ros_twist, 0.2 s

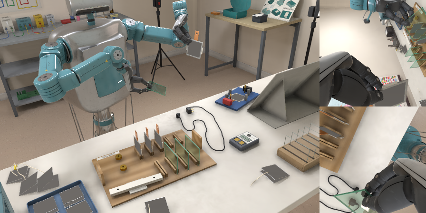R 435 -38 225, 54 74 -41, -38 -22 -90, 0, tips 15 40 124, 25 51 125, 6 54 125. L 500 186 386, 78 -12 -61, 1 98 -19, 0, tips 15 -39 124, 24 -51 125, 6 -51 125. Base. Camera 1234 -867 785, -58 65 -50, 77 64 -6

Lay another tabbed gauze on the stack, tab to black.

right_twist: {linear: {x: -0.029, y: 0.059, z: -0.010}, angular: {x: -0.37, y: -0.21, z: 0.42}}
right_gripper: {position: 0.000}
right_thumb: {thumb_x: 0.000, thumb_y: 0.000, thumb_z: 0.000}
right_index: {index_x: 0.000, index_y: 0.000, index_z: 0.000}
right_middle: {middle_x: 0.000, middle_y: 0.000, middle_z: 0.000}
left_twist: {linear: {x: 0.000, y: 0.000, z: 0.000}, angular: {x: 0.00, y: 0.00, z: 0.00}}
left_gripper: {position: 0.000}
left_thumb: {thumb_x: 0.000, thumb_y: 0.000, thumb_z: 0.000}
left_index: {index_x: 0.000, index_y: 0.000, index_z: 0.000}
left_middle: {middle_x: 0.000, middle_y: 0.000, middle_z: 0.000}
cmd_vel: {linear: {x: 0.000, y: 0.000}, angular: {z: 0.00}}
